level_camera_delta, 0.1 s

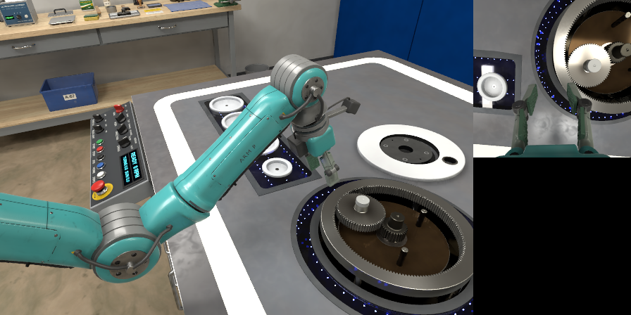R 162 430 545, 30 94 16, 45 0 -89, 50. Camera 538, -3 58 82, 100 5 0

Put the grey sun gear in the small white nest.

R536500462500508499500
